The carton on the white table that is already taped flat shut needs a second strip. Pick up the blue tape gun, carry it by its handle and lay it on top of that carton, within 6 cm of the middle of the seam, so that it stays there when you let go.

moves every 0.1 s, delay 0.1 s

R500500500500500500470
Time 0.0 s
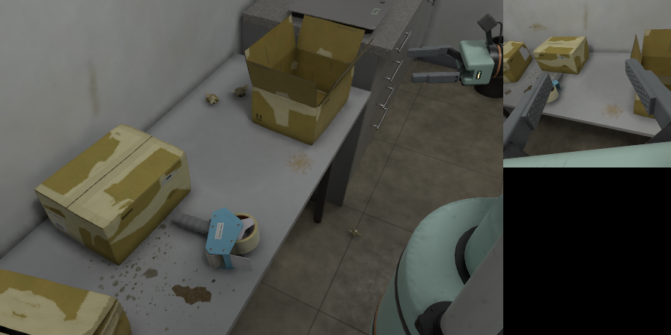C545 R577610435403516517517496599080e625513392

R497501498501498500500
R493502496503496499500
R486505493505492499500
R480507491507489498500
R474510488509485497500
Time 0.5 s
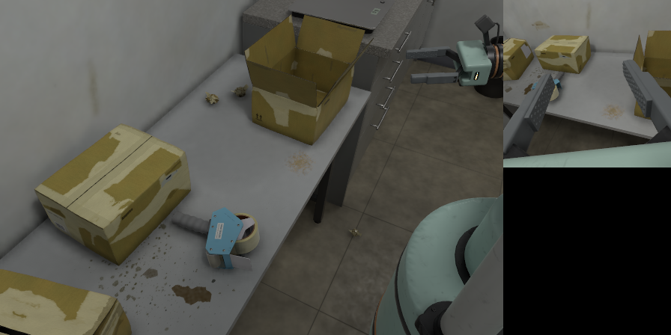C545 R576611434402516514513494599064e625513393

R469512486511483496500
R466514483512480496500
R464516482512479496500
R464516482513478496500
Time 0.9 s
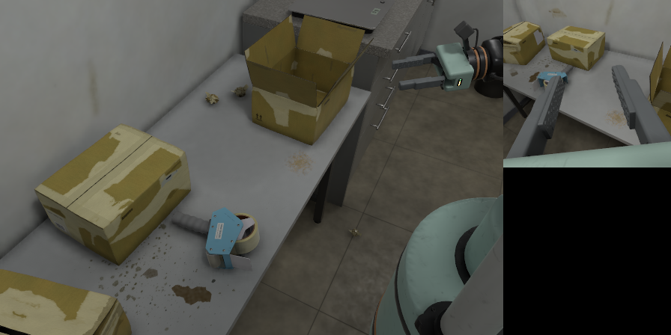C545 R566614430402519498495483598050e621515397

R464516482513478496500
R464516483514478496500
R464516483513479496500
R465517483513479496500
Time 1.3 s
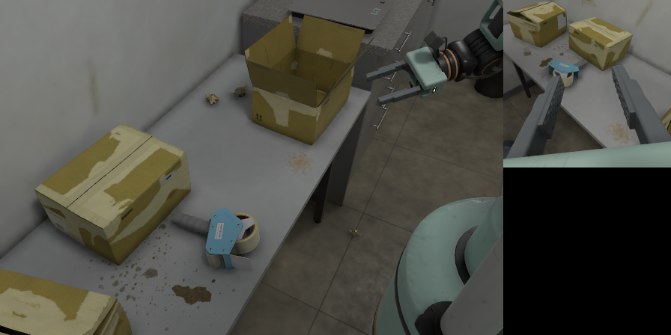C545 R555620425406525477470470591050e614518402

R465517483513479496500
R466517484513478496500
R466517484514478495500
R466517484514478495500
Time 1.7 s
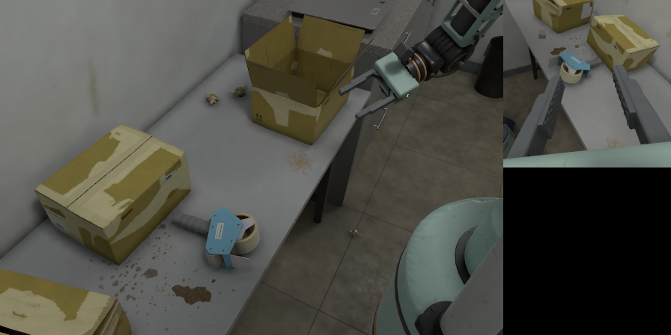C545 R543625419415534460449459575050e605519406

R466517484514479496500
R467517485513479496500
R467517486513479496500
R467517486513478496500
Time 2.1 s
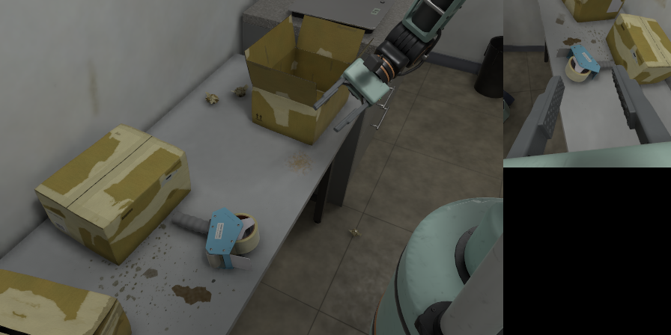C545 R532631414428545447431452554050e594520407

R467518486513478496500
R468518487513479496500
R468517487514479496500
R468517488514479496500
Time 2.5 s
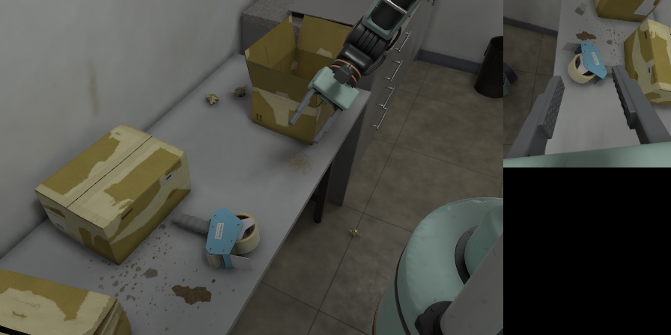C545 R522637410445556438418450528050e582522408

R468517488514478496500
R468518488513478495500
R468517489513478496500
R468517489514479496500
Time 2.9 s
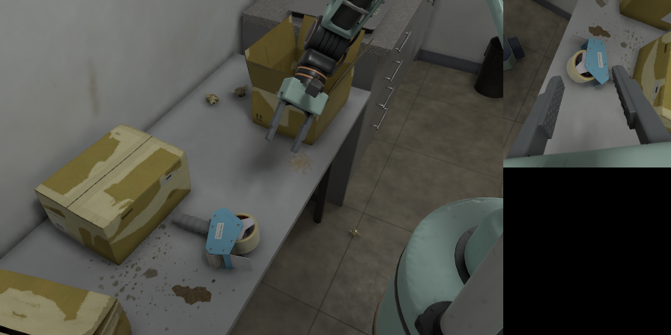C545 R511643406463568436413452499050e568523406

R468517490514479496500
R467517490514479496500
R467517491514479496500
R467517491513478496500
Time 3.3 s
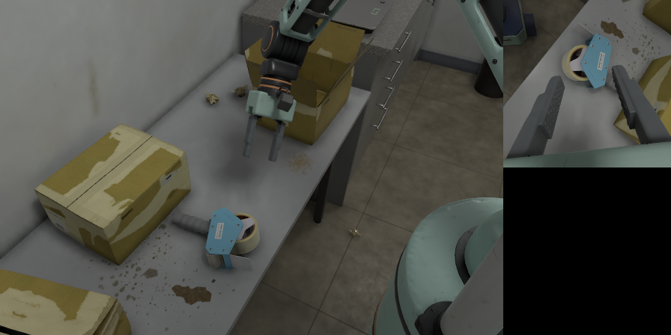C545 R501648403481578441414458471050e554525402

R468516492513478496500
R467517492513478496500
R468517493514479496500
R468518493514479496500
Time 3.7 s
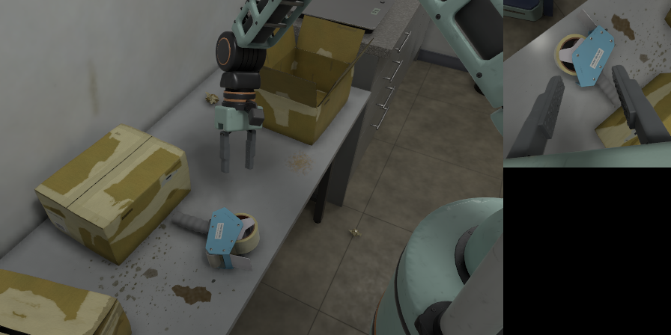C545 R490654400499587450423468446050e540528396

R468518493514479496500
R469521493514478496500
R469522494514478496500
R473524495513479496500
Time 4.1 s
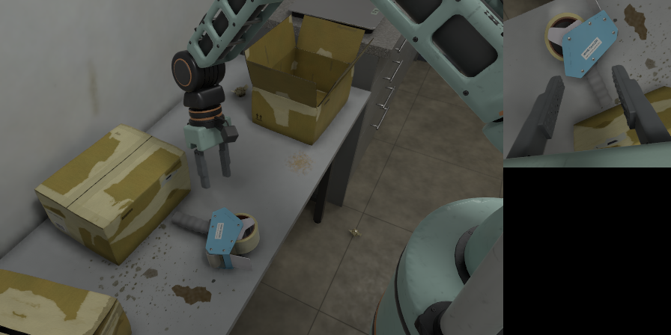C545 R480660398513593466437481425050e526533387

R477525496512481497500
R485524498510484497500
R492521499508487498500
R497515500506491498500
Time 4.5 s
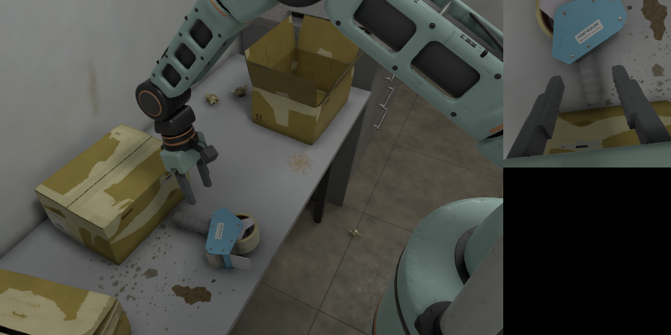C545 R472668397523596482455494411050e515541379

hold
R500503500
hold
hold
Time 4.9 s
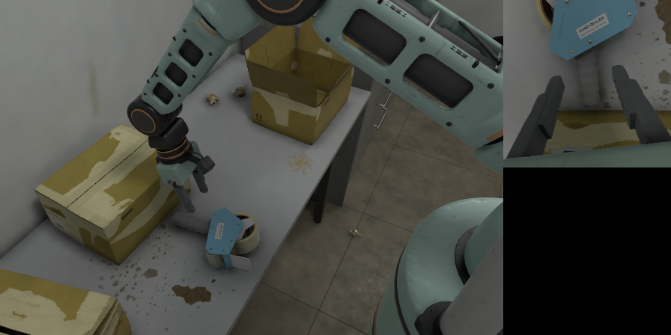C545 R471672397526596489462500407050e511543376

hold
R500507500
R500515501499500498500
R500526502499500497500
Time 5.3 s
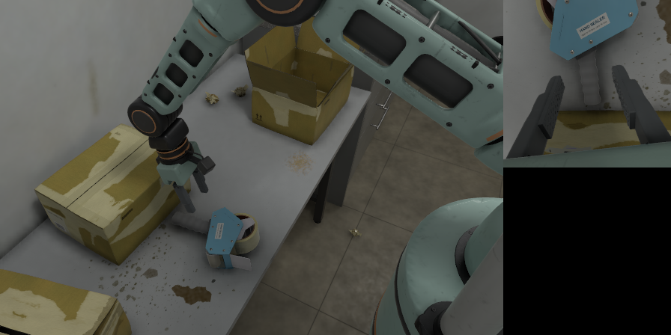C545 R471673397526596489462500407050e511543376

R500533502498500495500
R501538502498500495500
R503540500498500495500
R506538499
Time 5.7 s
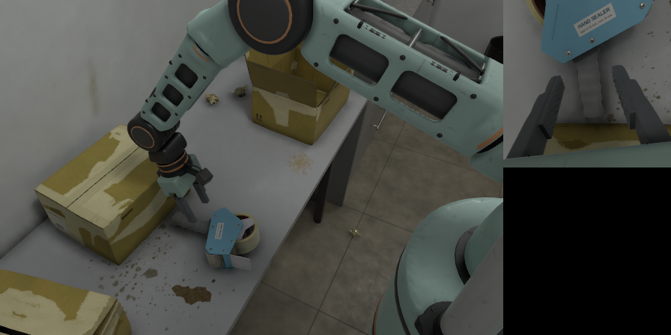C545 R471684398531594487462500407050e508553378

R507534498499500498500
R508529497
R507524497
R507518497
